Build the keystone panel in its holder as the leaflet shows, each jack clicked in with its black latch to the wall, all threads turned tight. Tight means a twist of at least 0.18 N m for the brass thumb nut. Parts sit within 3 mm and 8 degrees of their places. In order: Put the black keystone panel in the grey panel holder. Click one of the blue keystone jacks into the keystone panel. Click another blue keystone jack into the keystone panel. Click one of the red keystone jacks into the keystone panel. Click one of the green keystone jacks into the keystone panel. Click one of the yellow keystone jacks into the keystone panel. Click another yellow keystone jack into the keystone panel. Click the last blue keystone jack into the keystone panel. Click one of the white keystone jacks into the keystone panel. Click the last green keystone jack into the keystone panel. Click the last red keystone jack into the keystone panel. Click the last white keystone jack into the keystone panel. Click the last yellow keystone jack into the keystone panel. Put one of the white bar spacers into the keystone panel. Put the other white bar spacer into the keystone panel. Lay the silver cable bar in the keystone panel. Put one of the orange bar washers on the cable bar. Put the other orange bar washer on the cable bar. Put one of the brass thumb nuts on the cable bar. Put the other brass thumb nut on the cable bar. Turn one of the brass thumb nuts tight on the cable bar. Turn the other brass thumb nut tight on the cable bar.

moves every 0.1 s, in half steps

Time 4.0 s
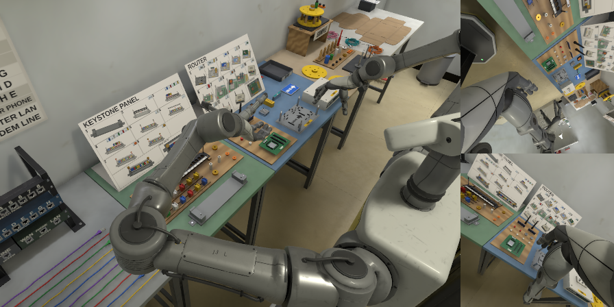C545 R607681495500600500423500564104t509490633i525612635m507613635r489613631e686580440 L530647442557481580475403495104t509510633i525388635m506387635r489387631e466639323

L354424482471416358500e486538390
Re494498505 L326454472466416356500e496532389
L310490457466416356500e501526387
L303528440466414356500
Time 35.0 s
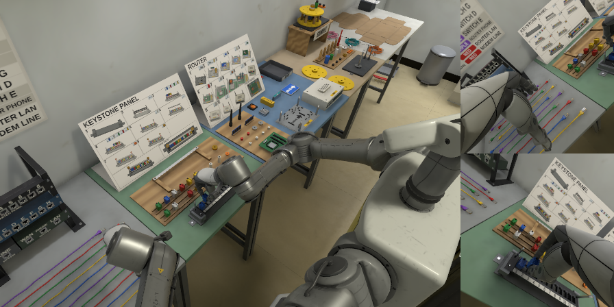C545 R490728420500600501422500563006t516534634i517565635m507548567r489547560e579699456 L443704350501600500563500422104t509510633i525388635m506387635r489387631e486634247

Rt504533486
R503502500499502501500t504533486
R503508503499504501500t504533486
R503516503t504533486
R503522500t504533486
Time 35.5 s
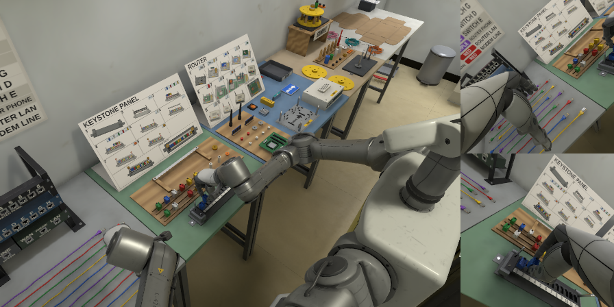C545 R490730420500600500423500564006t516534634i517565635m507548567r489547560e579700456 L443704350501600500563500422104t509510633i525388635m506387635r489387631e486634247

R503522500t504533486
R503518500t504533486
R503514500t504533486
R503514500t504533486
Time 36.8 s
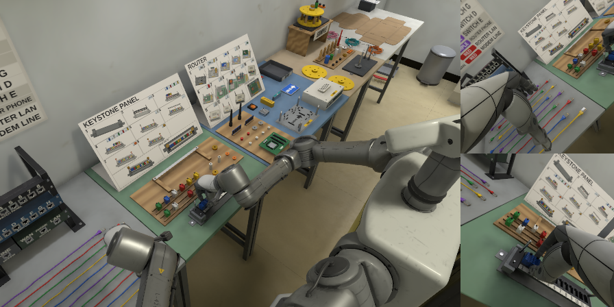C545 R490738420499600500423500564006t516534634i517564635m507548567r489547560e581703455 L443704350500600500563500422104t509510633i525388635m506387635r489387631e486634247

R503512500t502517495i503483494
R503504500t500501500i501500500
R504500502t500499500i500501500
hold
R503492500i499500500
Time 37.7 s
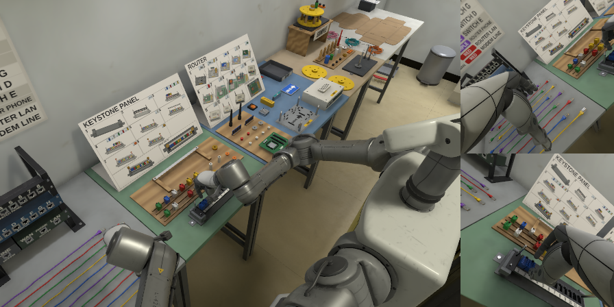C545 R489731420500600500423500564015t515529634i517571635m507548568r489546561e580700455 L443703350500600500563500422104t509510633i525388635m506387635r489387631e486634247

R456460541t500498500i499503500m500501508r500499506e473458508
R441488554m500500507r500499506e477466504
R444516555500498500500m500500502r500499505e483480499
R459534544m500500502r500499504
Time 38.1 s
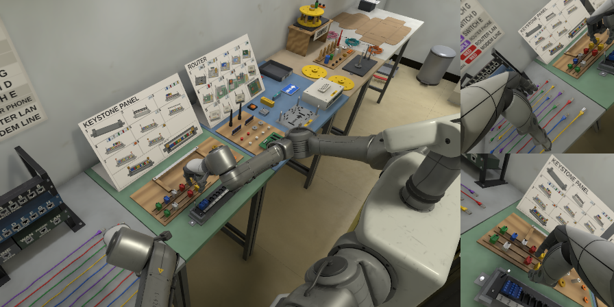C545 R478728430501600500423501564019t515526634i516575635m507548577r489544569e575693457 L443704350501600500563500422104t509510633i525388635m506387635r489387631e486634247

R475542530501498501500m500500502r500499502
R489538515
R498530507501498501500m500500502
R500516503
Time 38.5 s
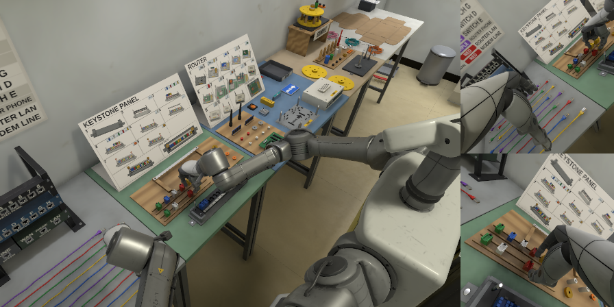C545 R474736434501600500422500563019t515527634i516575635m507548579r489543571e575695456 L443703350500600500563500422104t509510633i525388635m506387635r489387631e486634247

Rm500499502
R503500500
hold
hold
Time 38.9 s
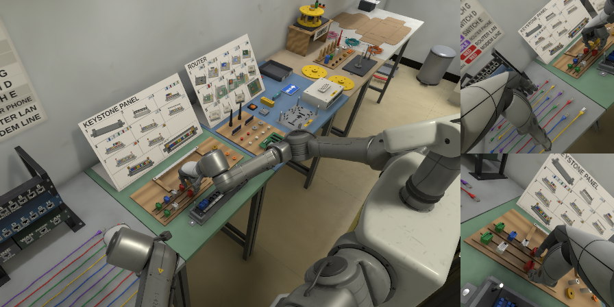C545 R474736434500600501422500563018t515527634i516575635m507547580r489543571e575695455 L443704350501600500563500422104t509510633i525388635m506387635r489387631e486634247

R503512500t500502501i500497500
R503528500t501503501i500495500
R503530500t501504500i500495500
R503522500t501505500i500495500
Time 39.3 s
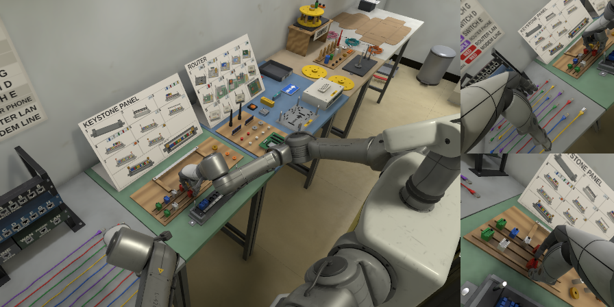C545 R474741434501600501422500563013t515529634i517571636m507547580r489543571e576697454 L443704350501600500563500422104t509510633i525388635m506387635r489387631e486634247

R503510500t501505500i500495500
Ri500495500
Rt501504500i501494500
Rt501511497i502488496m500500498r500500499
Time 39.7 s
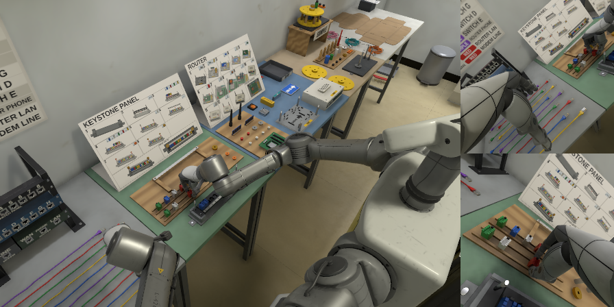C545 R474742434500600501422500563008t516533635i517567636m507547580r489543571e576698454 L443704350501600500563500422104t509510633i525388635m506387635r489387631e486634247

Rt502523491i504477490m500500496r500500497
Rt504533486i506468484
Rt504532486m500500496r500500497
Rt504533486m500500497r500500497
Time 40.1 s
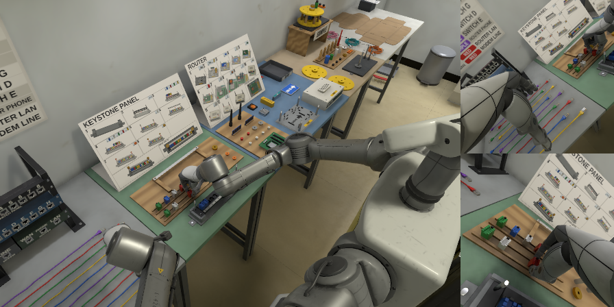C545 R474743434500600501422500563005t516535634i517565635m507547576r489543568e576698454 L443704350501600500563500422104t509510633i525388635m506387635r489387631e486634247

Rt503533486m500500497r500500497
Rt503532486m500500497r500500497
R503494500t503532486m500500497r500501497
R503480500t503532486m500500497r500501497
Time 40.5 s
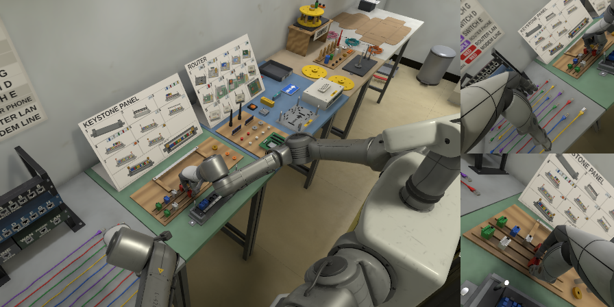C545 R474742434500600501422500563005t516535634i517565635m507547572r489544564e576698454 L443704350501600500563500422104t509510633i525388635m506387635r489387631e486634247

R504462499t503532486m500500497r500501497e491480508
R509440498t503532486m500500497e491472514
R516426494t503532486m500501498r500501498e492470515
R539432481t503532486m500501498e503484516
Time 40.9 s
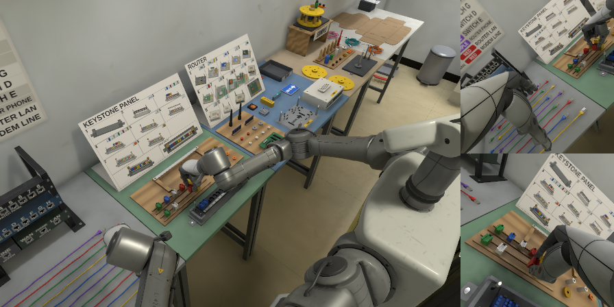C545 R475731434500600501422500563005t516535634i517565635m507547569r489545561e575694457 L443704350501600500563500422104t509510633i525388635m506387635r489387631e486634247

R564452467t503532486r500502499e516502515
R572474461t503532486m500501499e522514510
R565490462499502499500t503532486e518518503
R549504468t503532486
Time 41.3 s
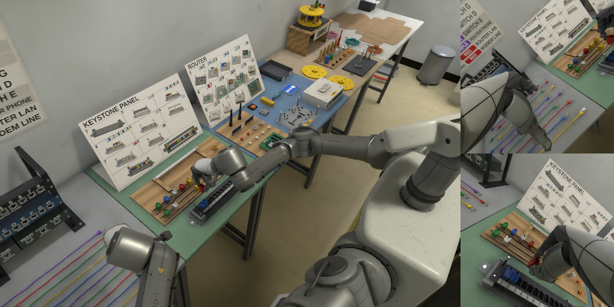C545 R488725426499600501422499563006t516535634i517565635m507549568r489547560e580695459 L443703350500600500563500422104t509510633i525388635m506387635r489387631e486634247

R535514477t503532486
R521516487t503532486
R510514496t503532486
R504506499t503532486
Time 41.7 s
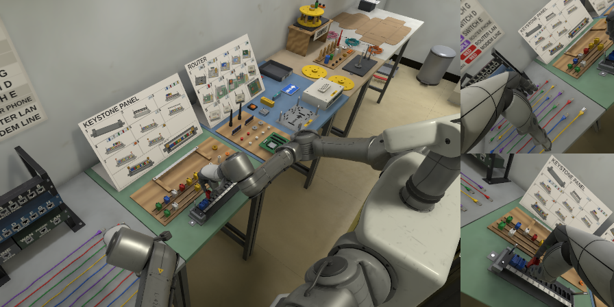C545 R493728423500600500423500563006t516535634i517565635m507549567r489547560e582699459 L443704350501600500563500422104t509510633i525388635m506387635r489387631e486634247

Rt503532486
Rt503532486
Rt503532486
R503500500t503532486
R503506500503500503500t503532486
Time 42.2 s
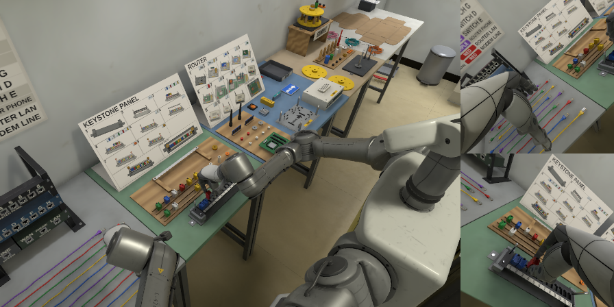C545 R493728423500600500423500563006t516535634i517565635m507549567r489547560e582699459 L443704350501600500563500422104t509510633i525388635m506387635r489387631e486634247

R503512500502502506500t503532486
R503520500502502506500t503532486
R503524500t503532486
R503524500t503532486
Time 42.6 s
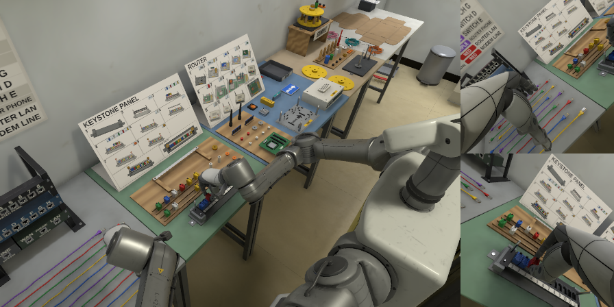C545 R492733423498600502423497564006t516535634i517565635m507549567r489547560e584701458 L443704350501600500563500422104t509510633i525388635m506387635r489387631e486634247

R503518500t503532486
R503514500t503532486
R504512502t503532486
R504514502t503532486
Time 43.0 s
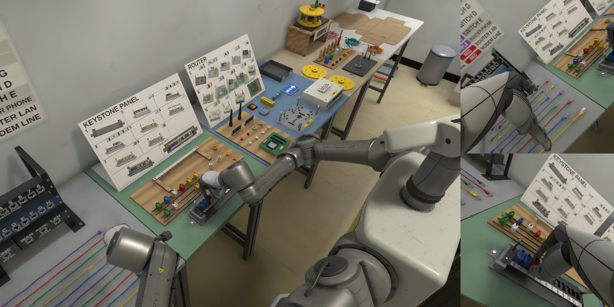C545 R493736423497600502423497564006t516535634i517565635m507549567r489547560e585703458 L443703350500600500563500422104t509510633i525388635m506387635r489387631e486634247

R503518500t503532486i506469485
R501522501t503532486e501502499
R501526501t503532486
R503524503t503532486
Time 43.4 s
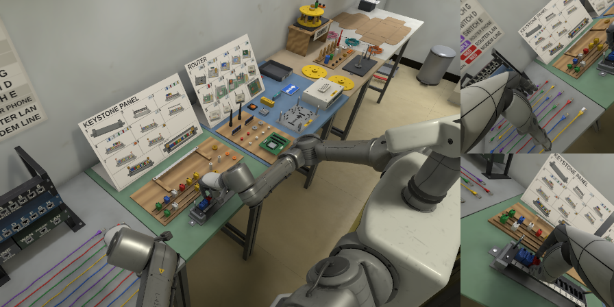C545 R492738423497600502423496564006t516535633i517565635m507549567r489547560e585703458 L444703350500600500563500422104t509510633i525388635m506387635r489387631e486634247

Rt504532486
Rt504532487
Rt504532487
Rt502525491i504476490
R503508500t500509498i501491498
R503502500t500499500i501500500
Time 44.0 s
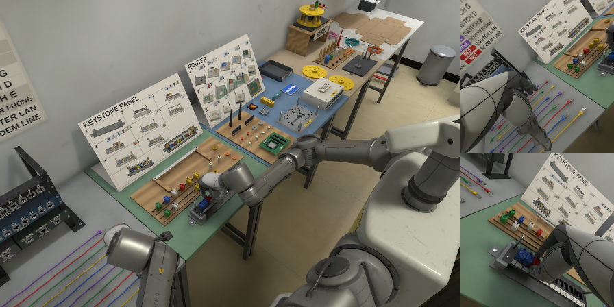C545 R492738423497600502423496564007t516534634i517565635m507549567r489547560e585703458 L443704350500600500563500422104t509510633i525388635m506387635r489387631e486634247

R503500500i500501500
R504498502
R504486502t500500499i500501500
R501470501t500498500i500502500
